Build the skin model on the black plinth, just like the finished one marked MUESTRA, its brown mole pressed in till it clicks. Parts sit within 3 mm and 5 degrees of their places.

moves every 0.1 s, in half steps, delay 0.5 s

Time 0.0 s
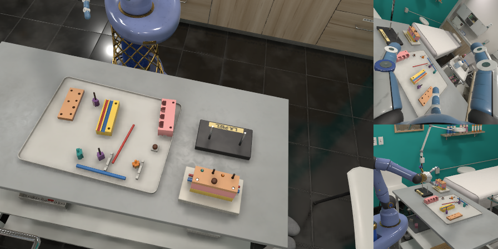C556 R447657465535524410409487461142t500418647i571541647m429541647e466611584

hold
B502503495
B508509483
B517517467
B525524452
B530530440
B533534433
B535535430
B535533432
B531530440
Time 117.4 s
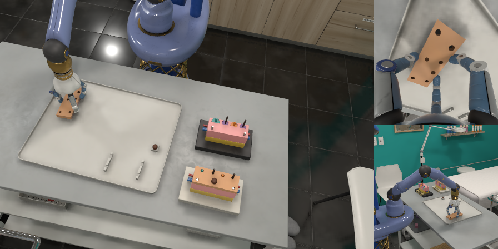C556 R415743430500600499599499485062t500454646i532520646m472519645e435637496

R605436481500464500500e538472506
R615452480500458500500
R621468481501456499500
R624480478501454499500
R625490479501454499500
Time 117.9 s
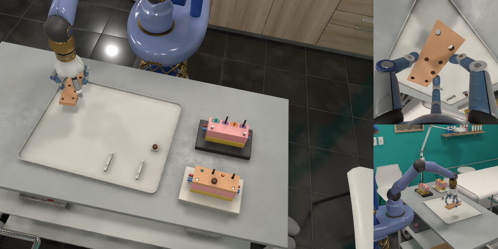C556 R424720429500600498600500496062t500454646i532519646m471518646e444626502

R625496479500456500500
R624500478500456500500
R624500478500454500500
R625500479500454497500
R625498479500456497500
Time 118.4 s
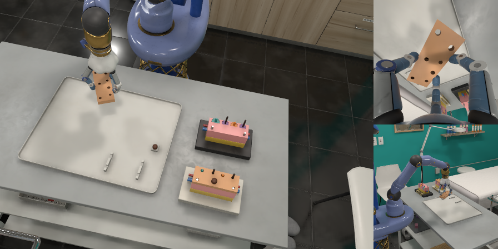C556 R454709423500600499595500532062t500454646i532519646m471518646e453621501

R623498479500456500500
R624500478499456499500
R625500479499456499500e543536441
R625500479499458499500
R624500478499462499500
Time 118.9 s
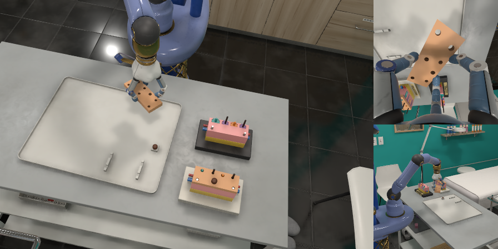C556 R487708417500600500574500568062t500454646i532519646m471518646e461623490

R624500478499466499500
R617502479499474499500
R608504481499482499500
R594504484499490499500
R575506487497494500500
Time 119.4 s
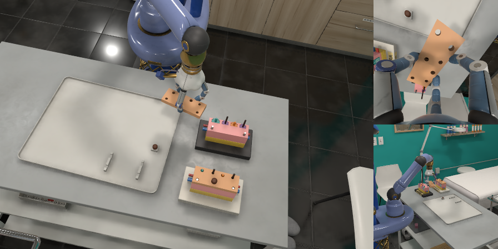C556 R520708411500600501541499591062t500454646i532519646m471518646e473632474

R548514491
R524520497
R506514497
hold
hold
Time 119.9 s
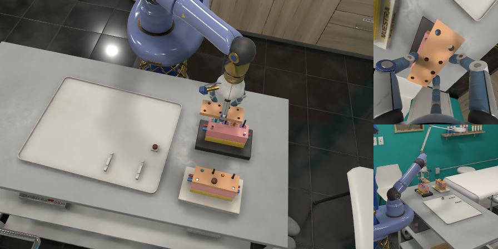C556 R550709405500600501521499598062t500454646i532519646m471518646e494644463

R500498500
Rm502492499
R500502497
R499504493500498500500
R499506490
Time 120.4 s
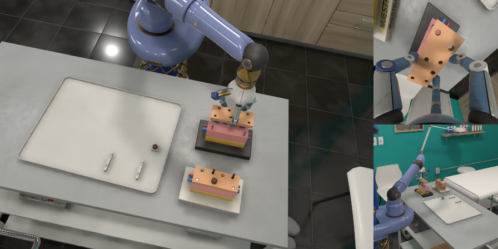C556 R557713404500600500519500598062t500454646i532519646m471518646e500647461

R497506491499498501500
R499506496
R499508499
R500508500
R500510500
R501510501
R500510500
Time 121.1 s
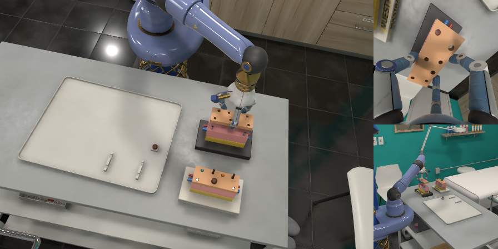C556 R556714402500600500518500598062t500454646i532519646m471518646e500649461

R500510500
R499510501
R500510503
R500508500
R500510500
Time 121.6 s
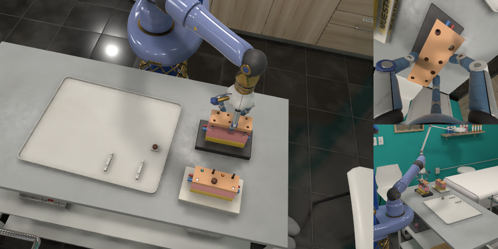C556 R557717402500600500518500598062t500454646i532519646m471518646e500650460

R500510500
R500510500
R500508500
R500510500
R499510501
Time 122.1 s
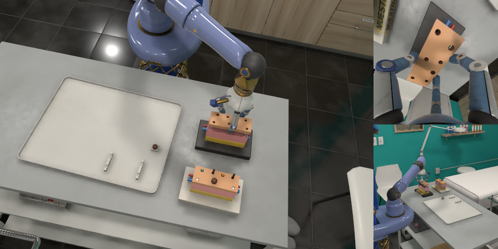C556 R557719402500600500518500598062t500454646i532519646m471518646e500650460

R499510501
R500508500
R500510500
R500510500
hold
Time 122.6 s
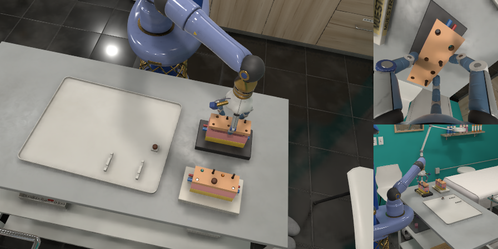C556 R557722402500600500518500598062t500454646i532519646m471518646e500651459

hold
Rt499512499i499493499
Rt499506501i504498501m497498501
Rt500491504i518506504m482507505
Rt500477503i527514503m471514504
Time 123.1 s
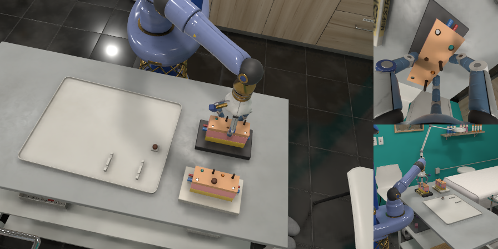C556 R557725402500600500518500598062t500454646i532519646m471518646e500652459

Rt500468499i535520499m462521499
Rt500474497i524517497m472517496
Ri515510497
Rt500496499i505504498
Rt500498499
Rt500498499
R500498500t500504500i498499500m502499500
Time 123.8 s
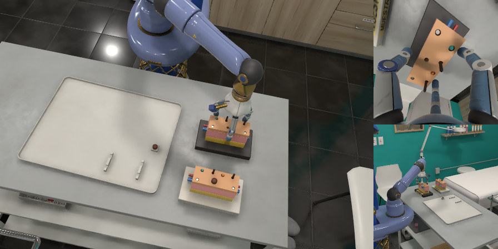C556 R557725402500600499518501598113t500433650i556531650m446530651e500652459

R500488500t500511500i493496500m507496500
R500476500t500512500i490494500m510494500e497498500
R500464500t500510499i491495499m510495499
R497456500t500507499i491495499m509495499
R492446497497500500500t500505500i491494500m510495500
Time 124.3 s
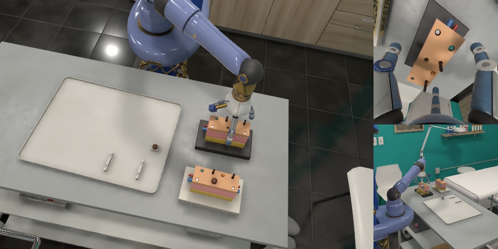C556 R557725402500600500518501598142t500418647i571541647m429540647e500652459

R482442492492500500500t500505500i490494500m511494500
R467456485477502502500t500505500i489494500m511494500
R454476480463504504500t500507500i490494500m510494500
R450488481456504505500t500508500i489494500m511494500
R451494483453504505500t500508500i489494497m511494496
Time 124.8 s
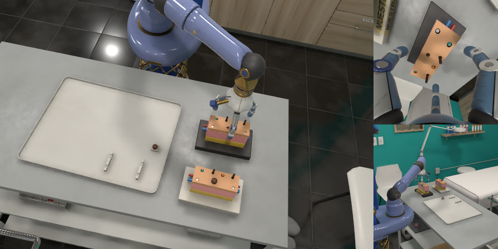C556 R556718402500600499518501598118t500433647i559534647m442533646e499650459

R454498483454506507500t500508500i490494494m510494493
R454502483454508507500t500508500i490494490m510494489
R454502483454508507500t500509500i489494489m510494490
R454502486454508510500t500511495i490494492m510494493e510468540
R451502485454510510500t500512490i491495495m509494496
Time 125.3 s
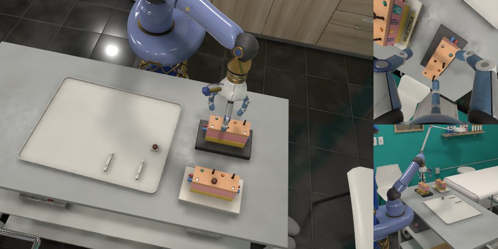C556 R547709397497597476520524595090t500442647i544525647m457525646e491637468

R447504484457510510500t500512488i492495498m508495498
R440502485469512507500t500512490i495497499m505497499
R431500485481514506500t500510495i497498500
R425500487491514505500t500507498
R423500490498514504500t500505499
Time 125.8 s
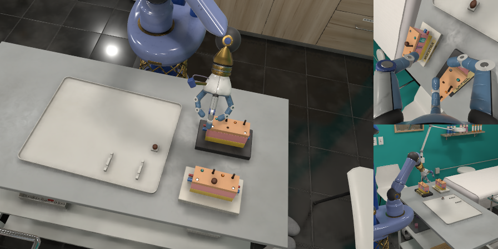C556 R535709392487578439522562575055t500456646i527516634m473515634e490625481

R424502494506516500500t500505500
R427508494511516498500
R435518495522512491500
R445526496535510484500
R459532497542510480500
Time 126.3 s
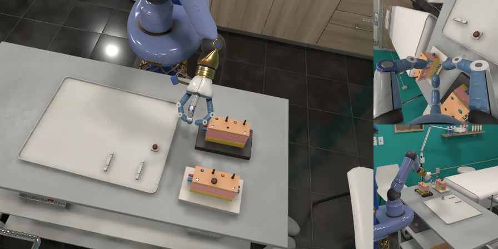C556 R518709387475561424524579556032t500473633i520511633m481511632e491622484

R470536495542508478500e445536461
R478540493542508478500e442546453
R480544496541506476500e445556450
R486546497541506476500
R487548495542504478500
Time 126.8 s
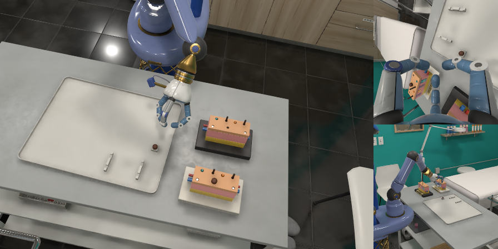C556 R499713387471573438535568564028t500478633i519511633m481511632e484622484

R490548495540504479500
R494550497536504480500
R496550498527502485500
R497546497517502492500
R499536499507502496500
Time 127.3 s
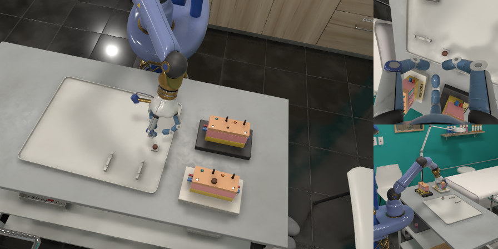C556 R494724387485595472551532580028t500478633i519511633m481511632e470635473

R500526500
R499514501
hold
hold
hold
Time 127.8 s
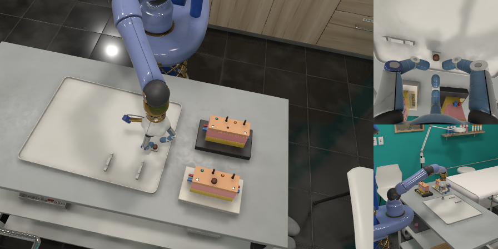C556 R492738387500600500556500583028t500478633i519511633m481511632e466653461

R500504500i499500500
R501512499t500502499i496498498m503498499
R503518500t500501500i498499500m502499501
R503520500t500501499i499499499m501500499
R501520501500498497500t500503498i497498498m503498498
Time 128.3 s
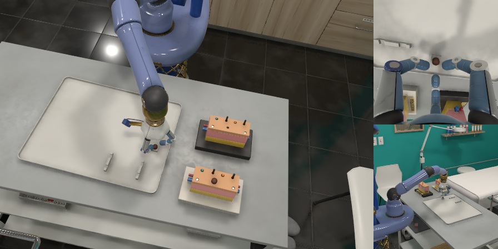C556 R492741387501600501556499583028t500478633i519511633m481511632e466655460

R500518500t500500499i499500500m501500500
R500514500500500500500t500501499i497499499m503498499
R500510500t500502500i497498499m503498499
Rt500501501i501500501m499500501
Ri500499500m501500500
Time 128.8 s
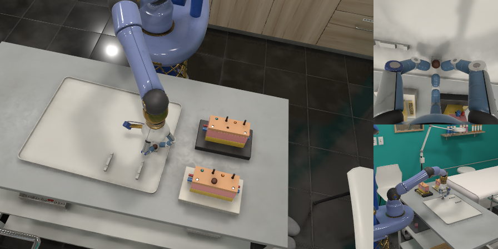C556 R493745387501600501556499583024t500479632i517510632m483510632e466656459

Rt500501502i500500502m500500502
Rt500504501i497499501m503498501
Rt500505500i497499501m503498501
Rt500505499i496498500m504498500
Rt500499500i501500500m502499500
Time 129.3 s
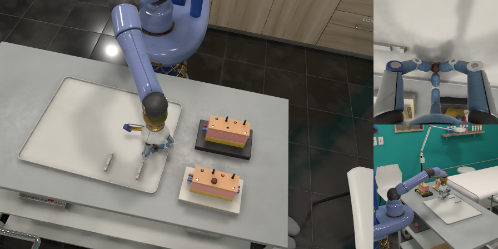C556 R493748387502600501556498583019t500482632i515508631m485508631e466658458

Rt500501499i497498498m503499498
Rt500503497i495497496m504497496
Rt500504498i496497497m503498497
Rt500502498i497498498m502499498
Rt500502499
Rm502499499
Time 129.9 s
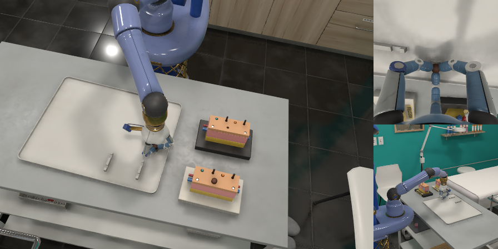C556 R493748387502600501556499583014t500485633i513508633m487507633e466658458

R500498500
R500482500
R500464500
R503444500500504500500t500502499
R507430502500508500500
R523416504500518500500
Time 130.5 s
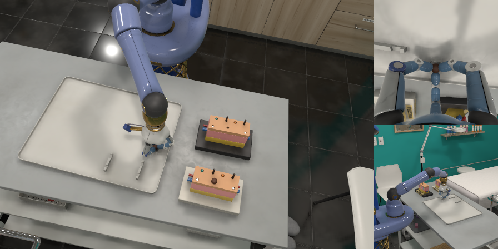C556 R493748387502600501556498583013t500485632i513507632m488507632e466658458

R541408506500530500500m503499499
R566414510501542501500i497498498m503498498
R589430513503548500500t500503499i496498498m504498498
R607454518503552500500e559484499
R617472520500552500500e562492497
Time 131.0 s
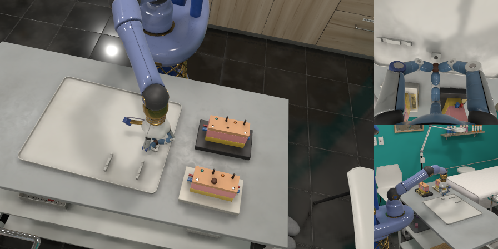C556 R493737387502600500558499581012t500485632i512507632m488507632e466653461

R620488520500552500500
R620498520501552499500
R613502518501546499500
R603502517500536500500
R590504515500524500500
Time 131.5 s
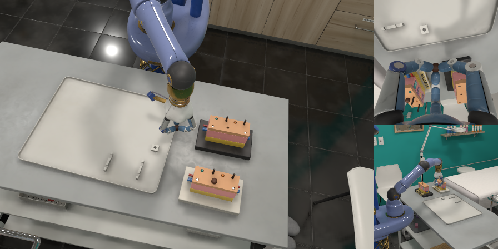C556 R513717390502600500584499554012t500485632i512507632m488507632e479644463

R572508513499514499500
R544516509499506499500
R520520504t500501498i498498498m502499498
R506516500
Rt500501499
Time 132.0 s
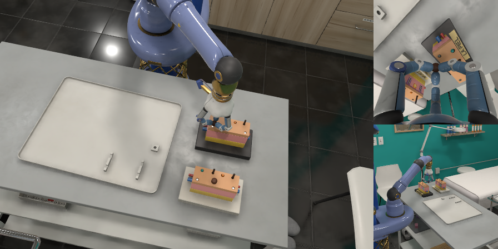C556 R543716394502600500599498514012t500486633i512507632m488507632e498646462

Rm502499499
hold
hold
R500502500500502500500t500502499i497499499
R500504500
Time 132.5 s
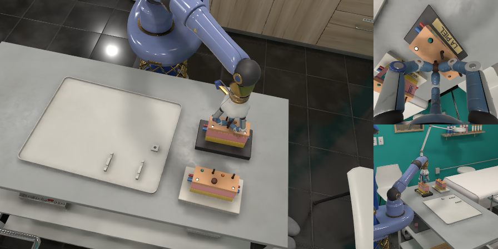C556 R554720396502600499600498508012t500485632i512507632m488507632e505649461

R501506501
R501506501i497498498
R499506501
R499506501
R500506500
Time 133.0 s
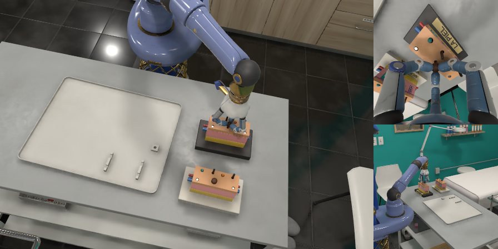C556 R554720396502600499600498508012t500485632i512507632m488506632e504649461

R500506500
R500506500
R500504500
R500504500
R500504500
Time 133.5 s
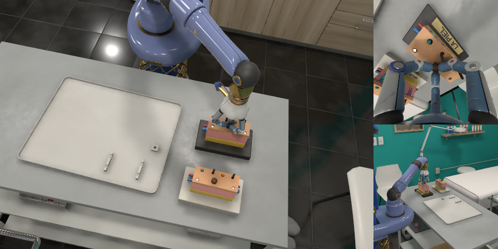C556 R554722396502600499600498507012t500485632i512507632m488507632e504650461

R500506500
R500506500
R500500500t500502499m503498498
Ri496498498
hold
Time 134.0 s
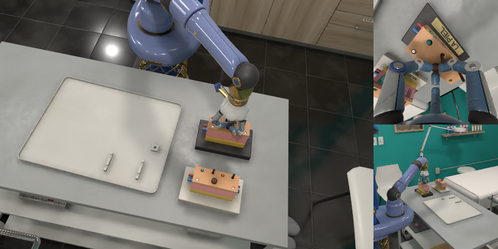C556 R554724396502600499600498507012t500485632i512507632m488507632e504650461

hold
hold
hold
hold
R500502500t500505498i494496496m506496496
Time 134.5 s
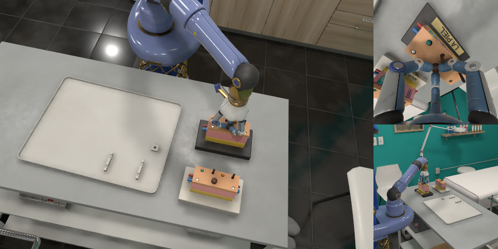C556 R554724396502600499600498507012t500485632i512507632m488506632e504650461

R500504500i493496495m507496496
R500508500t500505497m507496495
R500510500t500506497i492495494m508495495
R500512500t500507496i491494493m509495493
R500516500i490494493m510494493
R500516500
R501500499500500500500
hold
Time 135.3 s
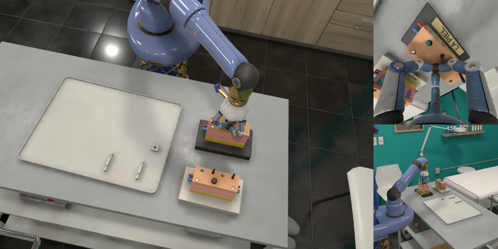C556 R554724396502600499600498507012t500485632i512507632m488506632e504650461

hold
R500502500
hold
hold
hold
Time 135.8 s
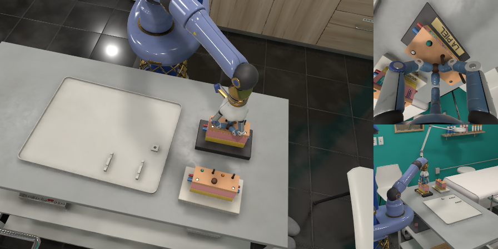C556 R554724396502600499600498507012t500485632i512507632m488506632e504650461

R500500500
R500496500
R500494500t500506497i492495494m508496495
R500492500t500505498i493496495m507496496
Rt500505497
R500494500
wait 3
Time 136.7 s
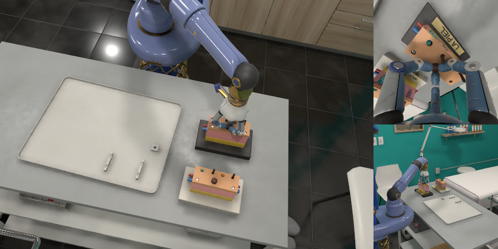C556 R554724396502600499600498507012t500485632i512507632m488506632e504650461

R500502500
R500506500
R501506501
R501504501
hold
R500500500
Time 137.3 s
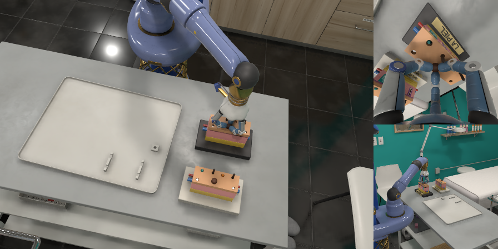C556 R554723396502600499600498507012t500485633i512507632m488506633e504650461

hold
hold
Rt500503499i497498498m504498498
Rt500499500i499500500m501500500
Ri501501500m499500500
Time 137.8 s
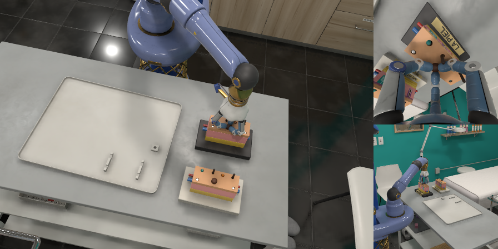C556 R554724396502600499600498507012t500485633i512507632m488506633e504650461

Rt500498500i502501500m498501500
Rt500497500i503502500m497502500
Rt500497500i503502500m497502500
Rm497502500
Ri502501500m498502500
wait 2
R499492501t500495500i504502500m495503500
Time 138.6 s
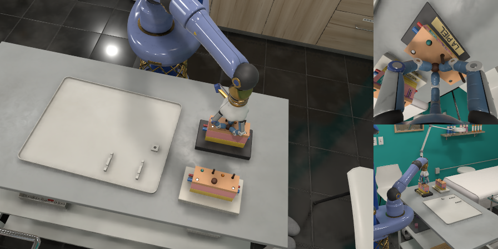C556 R554724396502600499600498507017t500483633i514508632m486507633e504650461

R499480501t500490500i509505500m491506500
R499466501t500486502i513508503m487508503
R499454501t500486507i515509510m485509510
R493442501499502501500t500483513i514508512m487508512
R486430502496506504500t500482511i517509511m483509510
R473424506490508507500t500482507i517509506m483509506
R459426508484512509500t500486502i513507502m487507502
